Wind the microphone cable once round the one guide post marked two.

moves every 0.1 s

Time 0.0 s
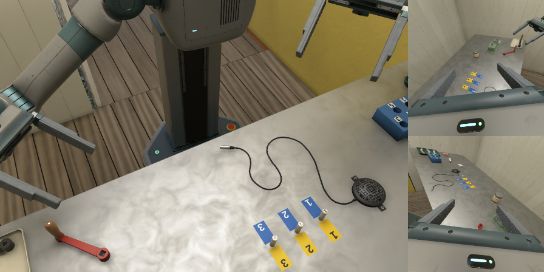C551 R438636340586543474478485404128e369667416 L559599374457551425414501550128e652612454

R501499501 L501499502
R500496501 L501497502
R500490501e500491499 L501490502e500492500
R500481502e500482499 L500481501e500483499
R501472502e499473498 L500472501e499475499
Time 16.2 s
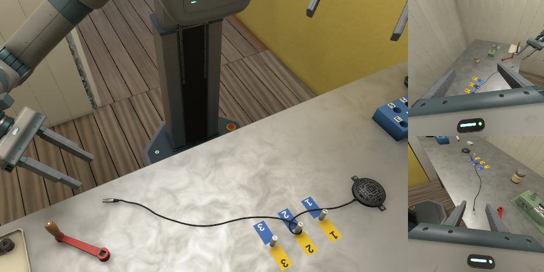C551 R433656354577562485481500402060e364651440 L559577374457551425414501550128e652590454

R499493502
hold
hold
hold
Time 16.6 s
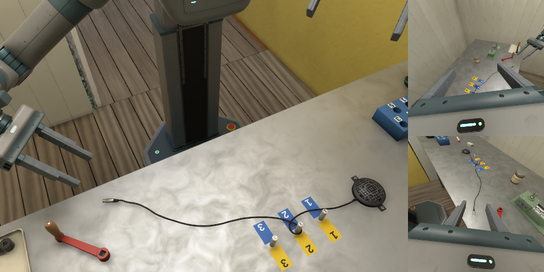C551 R433655354577561485481500402060e364650439 L559577374457551425414501550128e652590454

hold
hold
R501499502
hold
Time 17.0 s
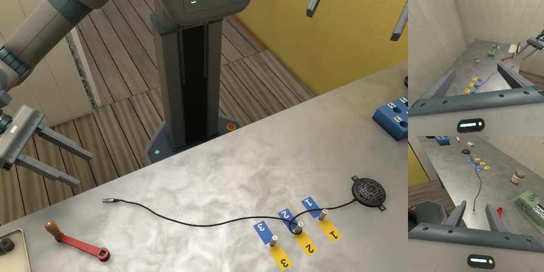C551 R433655355577561485481500402060e364650439 L559577374457551425414501550128e652590454

hold
hold
R501498501
done
